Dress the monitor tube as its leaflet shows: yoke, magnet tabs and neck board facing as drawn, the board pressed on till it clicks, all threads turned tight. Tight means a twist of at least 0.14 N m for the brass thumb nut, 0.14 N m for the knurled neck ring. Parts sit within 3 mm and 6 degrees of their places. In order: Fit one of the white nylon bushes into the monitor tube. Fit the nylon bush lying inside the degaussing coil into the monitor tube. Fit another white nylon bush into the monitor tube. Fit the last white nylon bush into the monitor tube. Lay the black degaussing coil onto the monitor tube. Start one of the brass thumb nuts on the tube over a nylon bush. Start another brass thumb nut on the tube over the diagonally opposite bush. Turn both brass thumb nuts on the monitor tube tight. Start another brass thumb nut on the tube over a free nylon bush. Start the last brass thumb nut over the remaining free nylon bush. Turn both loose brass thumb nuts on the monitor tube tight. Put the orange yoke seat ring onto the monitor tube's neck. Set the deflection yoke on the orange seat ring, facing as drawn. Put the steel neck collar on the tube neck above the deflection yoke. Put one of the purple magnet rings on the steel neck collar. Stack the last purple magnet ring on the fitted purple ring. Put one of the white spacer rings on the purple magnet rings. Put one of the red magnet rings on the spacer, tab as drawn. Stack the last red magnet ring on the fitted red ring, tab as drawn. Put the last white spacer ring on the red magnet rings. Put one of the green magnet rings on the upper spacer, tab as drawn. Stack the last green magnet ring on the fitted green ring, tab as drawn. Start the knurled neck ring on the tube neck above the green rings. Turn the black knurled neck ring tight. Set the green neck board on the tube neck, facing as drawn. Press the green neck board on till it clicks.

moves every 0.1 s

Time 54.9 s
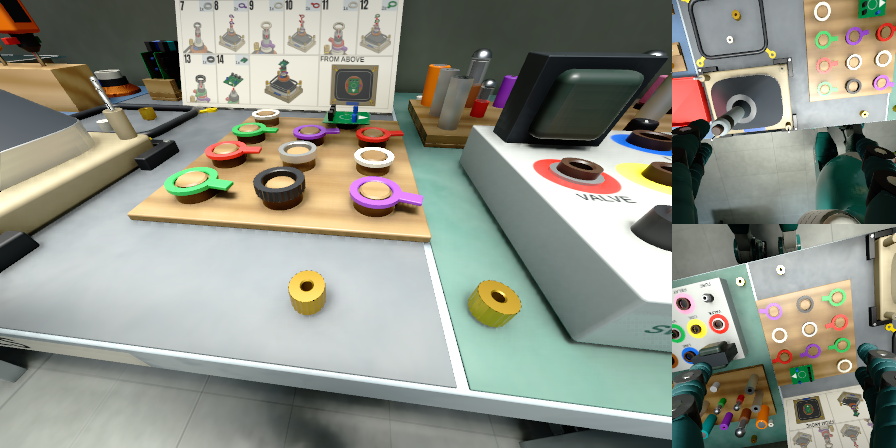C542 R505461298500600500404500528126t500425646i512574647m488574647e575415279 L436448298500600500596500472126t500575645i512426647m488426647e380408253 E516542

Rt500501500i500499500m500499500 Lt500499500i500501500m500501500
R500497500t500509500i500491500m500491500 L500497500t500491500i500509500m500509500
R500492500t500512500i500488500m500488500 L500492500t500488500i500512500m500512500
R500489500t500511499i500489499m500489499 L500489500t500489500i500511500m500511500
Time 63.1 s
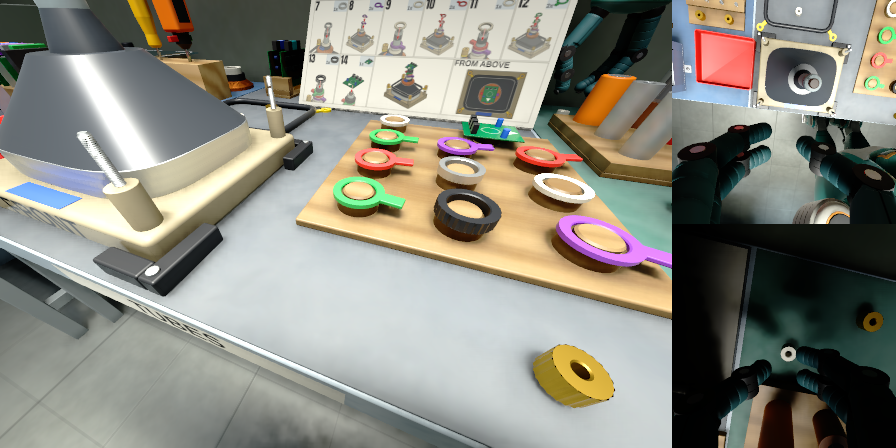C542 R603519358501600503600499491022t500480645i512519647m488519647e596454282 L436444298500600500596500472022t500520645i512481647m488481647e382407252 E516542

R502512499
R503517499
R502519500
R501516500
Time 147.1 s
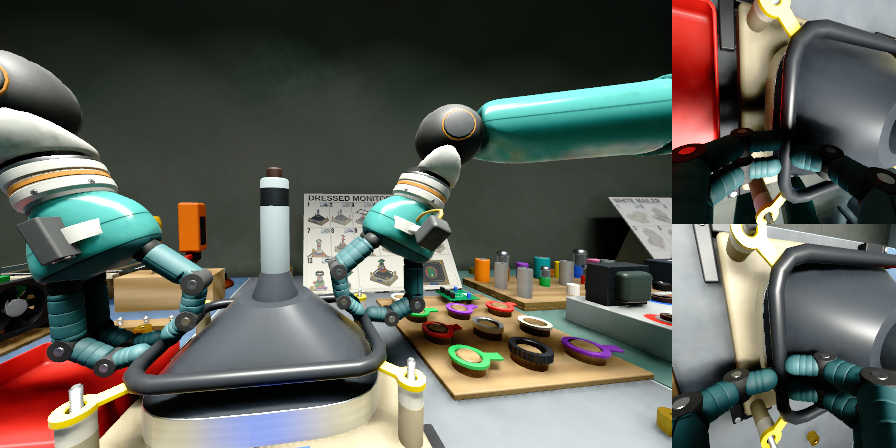C502 R507531314455589497411455489006t500486629i512509630m488508630e606473298 L461530298543590508589457511006t500514629i512491630m488490630e372464259 E493502

Rt500497500i500503500m500503500 Lt500503500i500497500m500497500
Rt500496500i500505500m500505500 Lt500504500i500495500m500496500
Rt500494500i500508500m500508500 Lt500505500i500493500m500493500
Rt500498500
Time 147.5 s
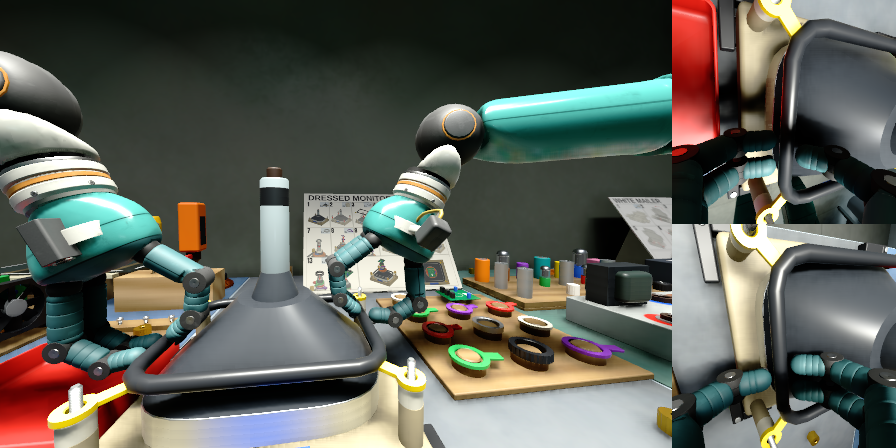C502 R507531314455589497411455489017t500480629i512515630m488515630e606473298 L461531298543590508589457511016t500519629i512485630m488485630e372464259 E493502

Lt500501500
hold
hold
R502497500 L499497500
R505492500 L496492499499501500500
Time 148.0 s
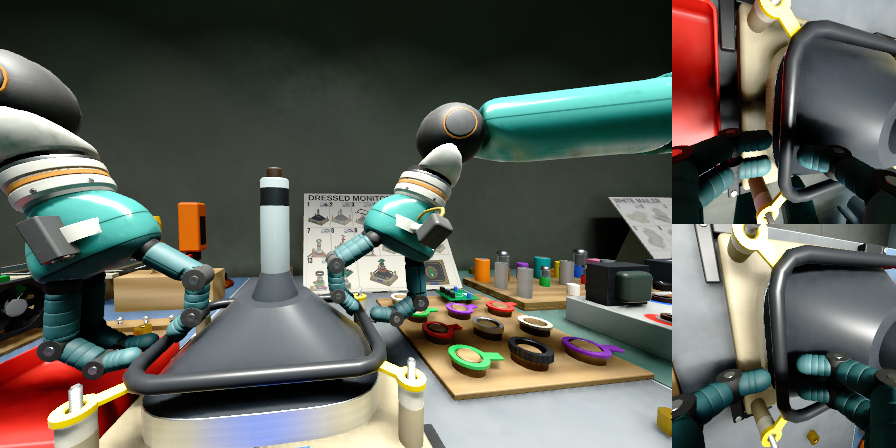C502 R508530314455589497411455489020t500481629i512518630m488518630e606473298 L461530298543590508589457511019t500519629i512483630m488482630e372464258 E493502

R507486500500500498500 L494486499499501502500
R507481500501500494500 L494481499499500505500
R505479500501500490500 L496479499498500509500
R502480500501499486500 L498480499498500513500
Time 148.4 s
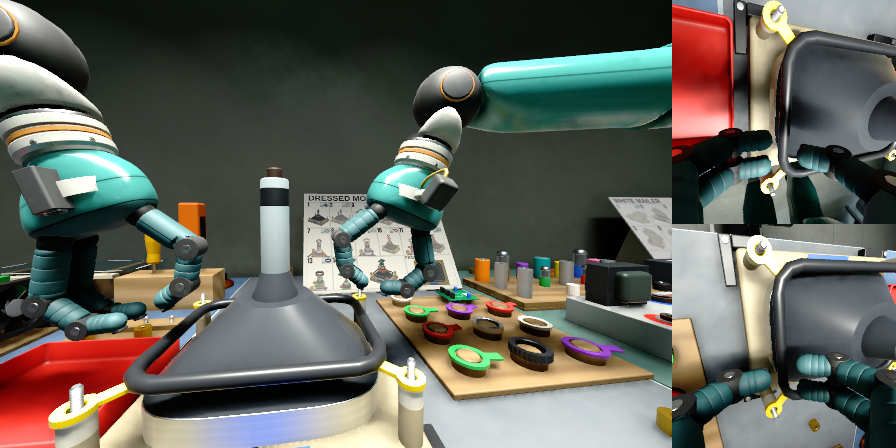C502 R511522314465594498407465488020t500481629i512518630m488518630e605468299 L458522298533594505593466512019t500519629i512483630m488482630e373460259 E493502

R500483500500499484500 L499482500497500515500
R500483500501500483500 L499483500497500516500
R501484500501500483500 L500484500498500516500
R501485500501500485500 L500485500498500514500
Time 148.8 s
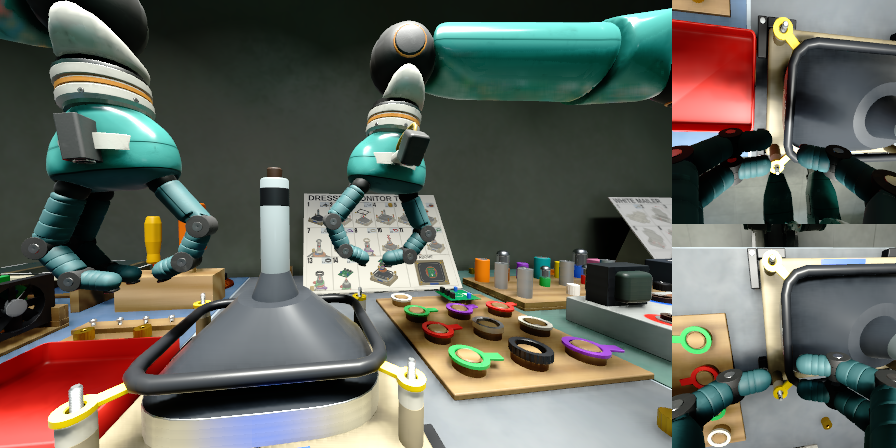C502 R511515314489599498401489487020t500481629i512518630m488518630e593460305 L457515298511599502599489512019t500519629i512483630m488482630e381455268 E493502

R500488500501500488500 L500488500498500511500
R500492500501500492500 L500492500498500508500
R500496500500500495500 L500496500499500505500
hold
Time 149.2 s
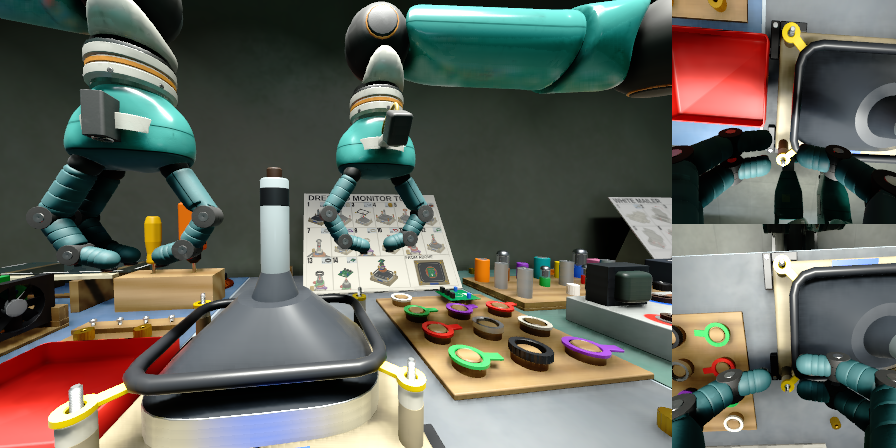C502 R512512314501600499401500488020t500481629i512518630m488518630e586457307 L457512298500600500599500513019t500519629i512483630m488482630e386452274 E493502

L500500500
R500500500
hold
Lt500502503i500498503m500498503
Lt500513512i500486512m500486512
Lt500533518i500466518m500466518
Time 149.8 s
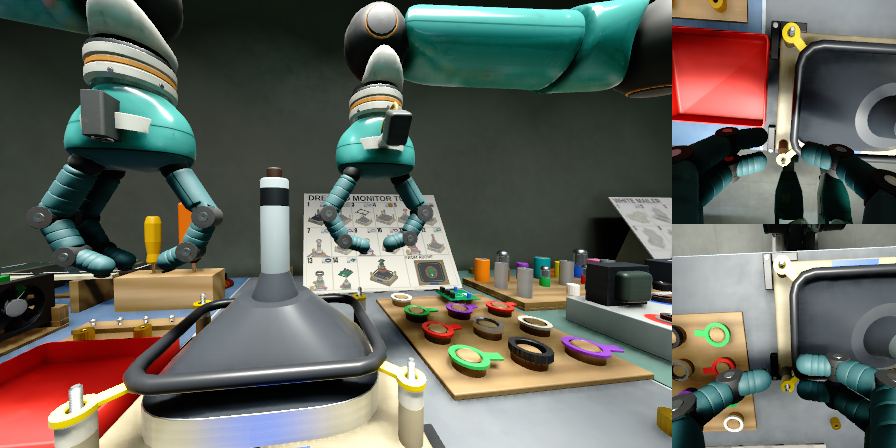C502 R512512314500600499401500487020t500481629i512518630m488518630e586457307 L457512298500600500599500512035t500527637i512474639m488474639e386452274 E493502

Lt500547513i500457513m500457513
Lt500541504i500462504m500463504
Lt500525498i500477499m500478499
Li500487498m500487498
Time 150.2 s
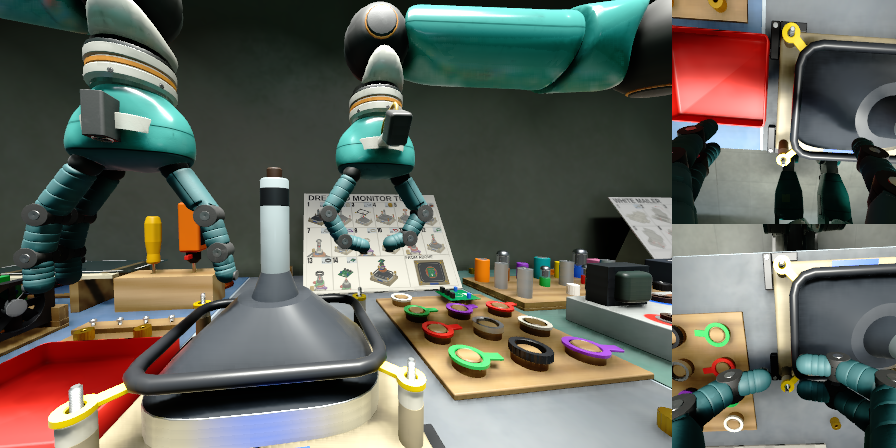C502 R512512314500600499401500487020t500481629i512518630m488518630e586457307 L457512298500600500599500512125t500573646i512431648m488431648e386452274 E493502

Lm500493499
hold
Rt500498503i500502503m500502503
Rt500487512i500514512m500514512 Li500499500
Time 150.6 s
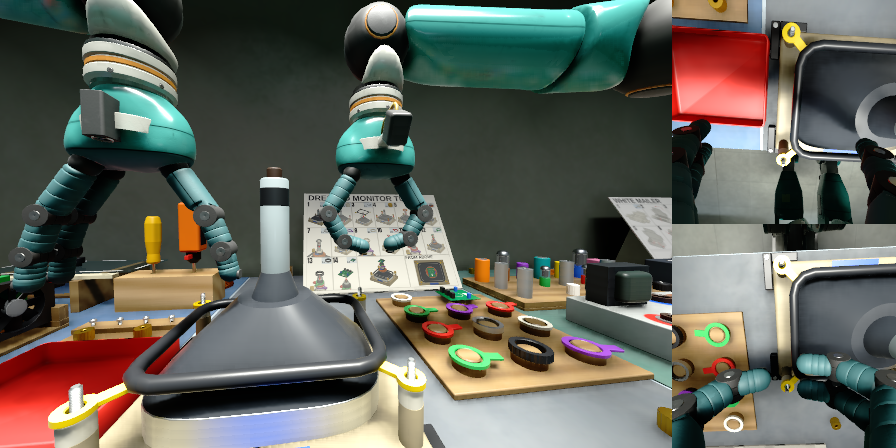C502 R512512314500600499401500488023t500479631i512519632m488519632e586457307 L457512298500600500599500512126t500575646i512427647m488426647e386452274 E493502

Rt500467517i500534517m500534517
Rt500454513i500543513m500543513
Rt500459504i500537505m500537505
Rt500475498
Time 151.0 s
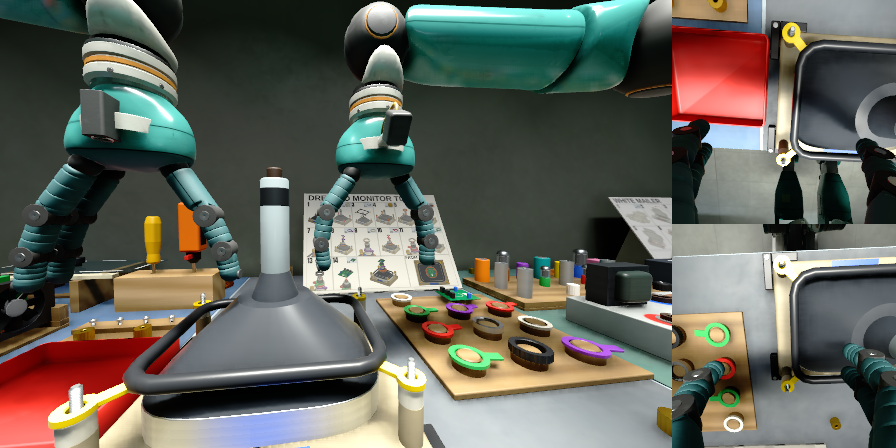C502 R512512314500600499401500488116t500431647i512565648m488565648e586457307 L457512298500600500599500512126t500575645i512426647m488426647e386452274 E493502

Ri500513498m500513498
hold
hold
Rt500499500
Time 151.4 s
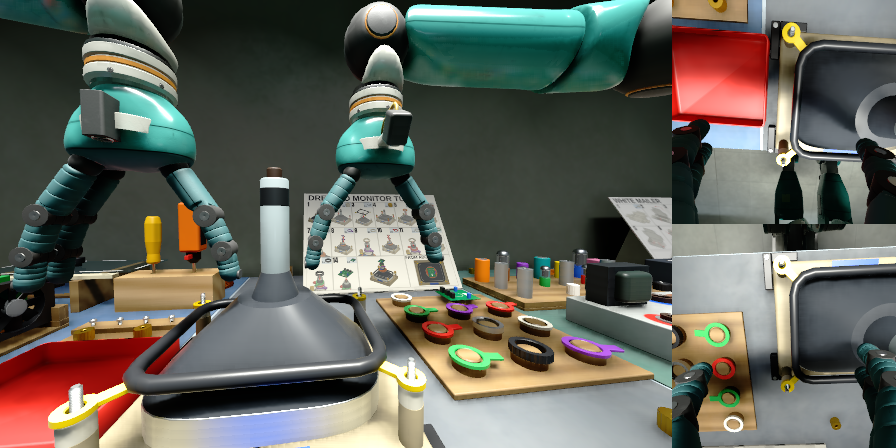C502 R512512314500600499401500487126t500425645i512573647m488573647e586457307 L457512298500600500599500512126t500575645i512426647m488426647e386452274 E493502

R504500499500502500500t500511500i500492500m500492500 L497499504500498500500t500491500i500509500m500508500e500496498
R512500498500505500500t500513500i500488500m500489500e513495494 L492498510500496500500t500488500i500512500m500512500
R523501497501509500500t500511499i500489499m500489499 L492496521500493500500t500489500i500511500m500511500
R535503495501514500500t500508499i500490499m500490499 L496495535500489500500t500492499i500510499m500510499
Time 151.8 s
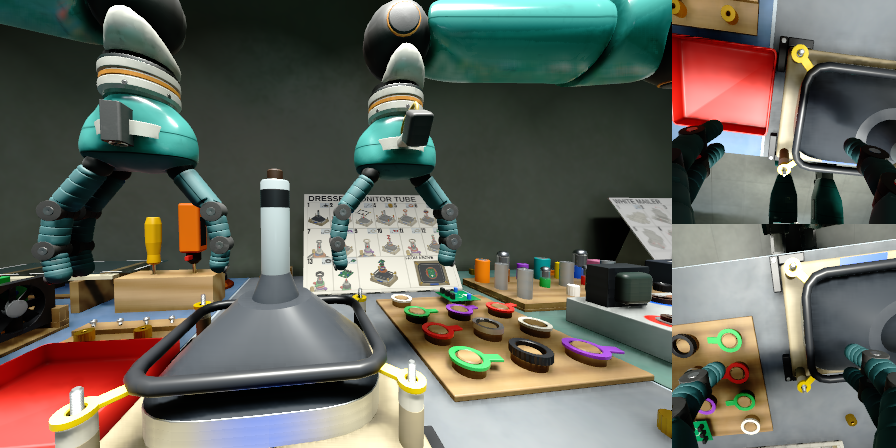C502 R519512313500600500400500498106t500438645i512561647m488561647e591456305 L455511304500600500598500521107t500563646i512438647m488438647e386451273 E493502

R546507494500519500500t500506500i500489500m500489500 L503496548500485500500t500493500i500510500m500511500
R554507493499523500500t500505500i500488500m500488500 L510497556500482501500t500494500i500511500m500511500
R558508492499524500500t500505500i500488500m500488500 L515501558500481501500t500494500i500511500m500512500
R559509492500524500500t500507500i500488500m500488500 L519506558501481500500t500493500i500511500m500511500
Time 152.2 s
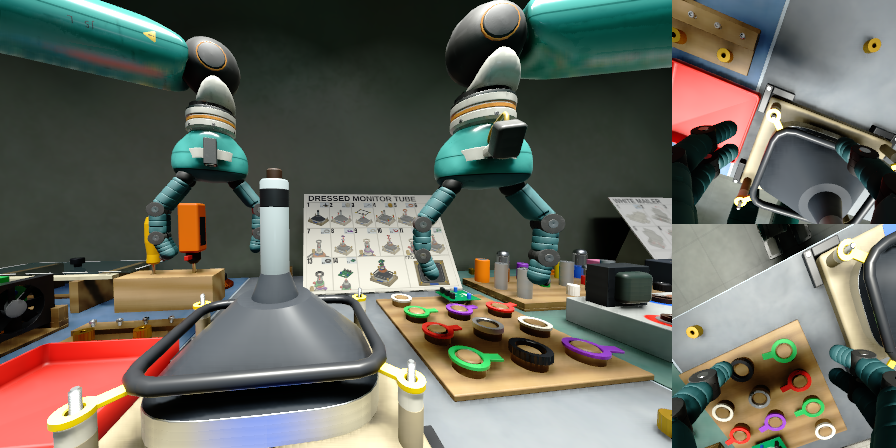C502 R543516309500600499405500531085t500445645i512547647m488547647e611456291 L459510329500600499589500546085t500555646i512452647m488452647e397453283 E493502

R558510492500524499500t500508500i500488500m500488500 L521512556501482500500t500493500i500511500m500511500
R558511492500524499500t500508500i500488500m500488500 L524518554501482500500t500492500i500512500m500512500e548510526
R558512492500524500500t500509500i500488500m500488500 L525525550501481500500t500492500i500512500m500512500
R557512491500525500500t500509500i500488500m500488500 L526531547502481501500t500491500i500512500m500512500
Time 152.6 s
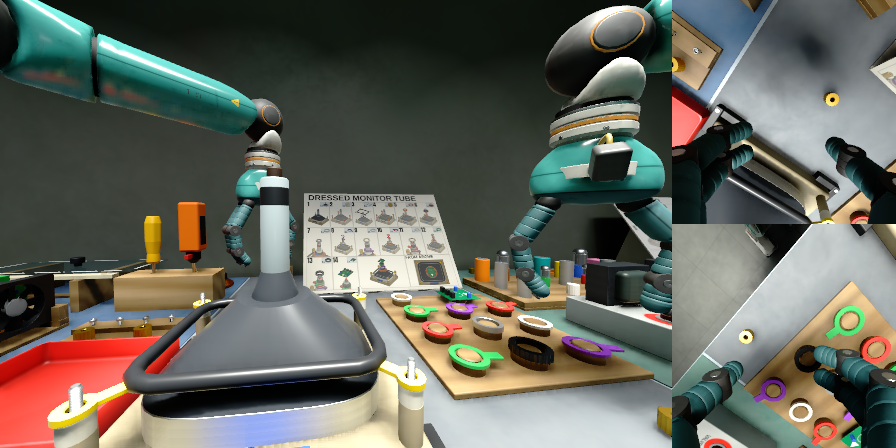C502 R568520306500600500423500564060t500456646i512533647m488533647e628454268 L469519351500600499573501569062t500545646i512466647m488466647e418458295 E493502

R557514491500525499500t500509500i500488500m500488500 L524534541502482501500t500491500i500512500m500512500
R556516492500524499500t500512500i500494500m500493500 L521535533501484500500t500489500i500512500m500511500
R552517493500522500500t500512500i500495500m500495500 L517531524501489500500t500488500i500506500m500506500
R546517494500519500500t500512500i500496500m500496500e505495467 L513523515501495500500t500488500i500505500m500504500
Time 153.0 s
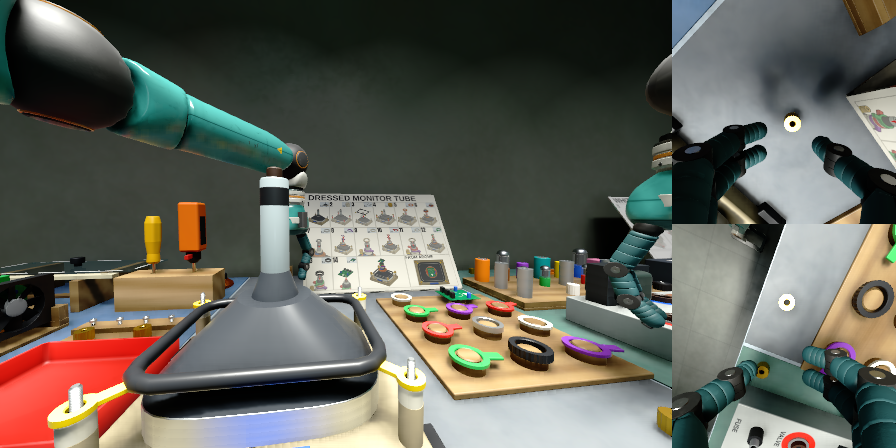C502 R591527302500600499450501587038t500469646i512524647m488524647e634449247 L478532364500600499557501582038t500532646i512477647m488477647e440469299 E493502

R536515495500514500500t500502500i500498500m500498500 L507514508t500488500
R523512497t500504499i500494499m500494499 L503506504t500496499i500505499m500505499
R513509498t500504500i500499500m500499500 Lt500497500i500501500m500501500
Rt500505500 Lt500497500
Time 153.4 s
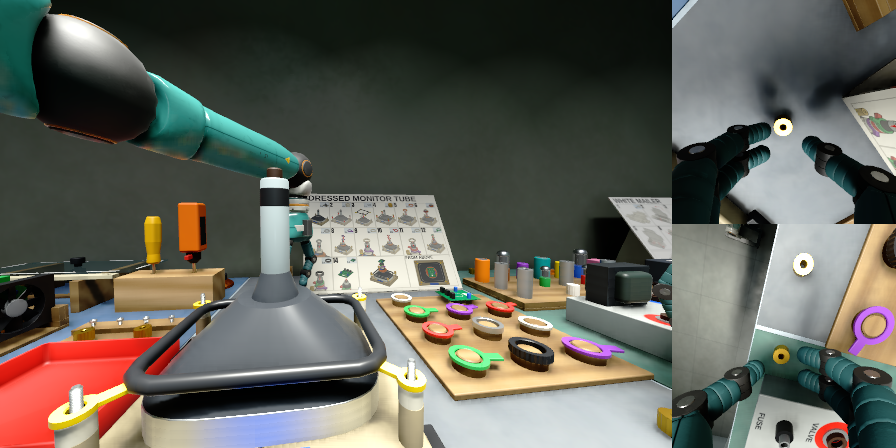C502 R601532301500600500458500591028t500475645i512520646m488520646e635449240 L479535366500600500557500582027t500525646i512480647m488480647e446472299 E493502

Rt500502500i500501500m500501500 L500500500t500497500
Rt500505499i500496499m500496499 Li500499500
Rt500502500i500501500m500501500
Ri500501500m500501500
R500501500 L500501500
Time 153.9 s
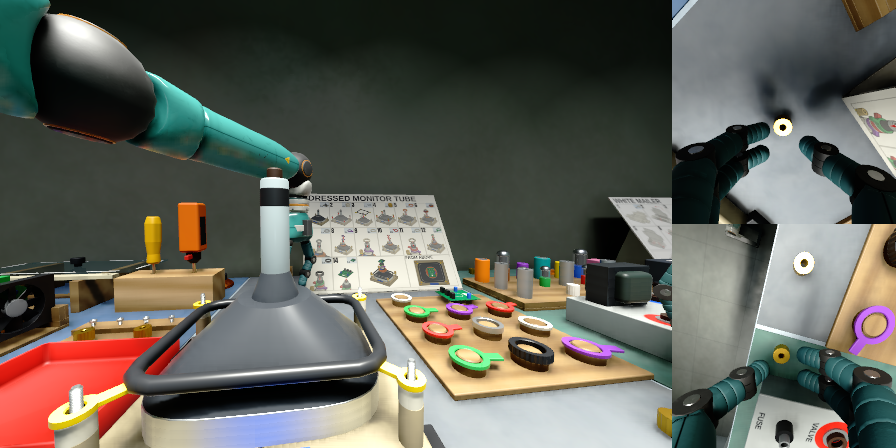C502 R601532301500600500457500590025t500478645i512520646m488520646e635449240 L479535366500600500557500582026t500522646i512479647m488479647e446472300 E493502

R503508500 L499506501
R506516499 L499512501
R507523499 L499516501
R506526500 L499518501
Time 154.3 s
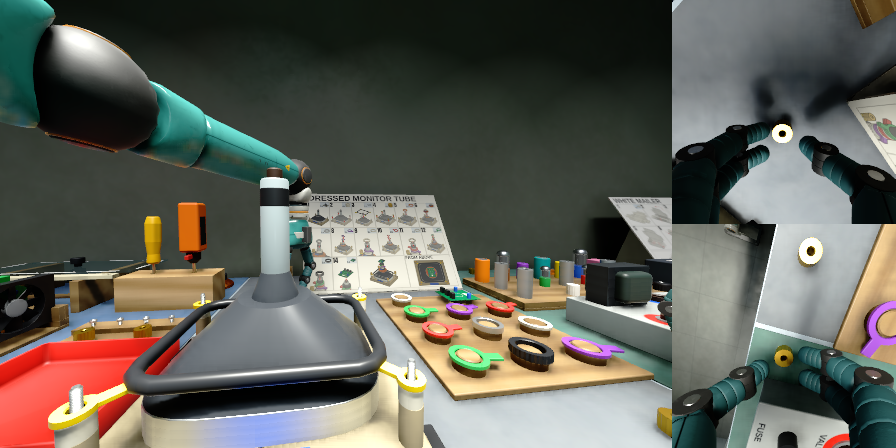C502 R603538301500600500457500590026t500478645i512521646m488521646e635449241 L479540366500600500557500582026t500522646i512479647m488479647e446474299 E493502

R503522500 L500515501
R501514500 L500510500
R501507500
R500502500 L499501500
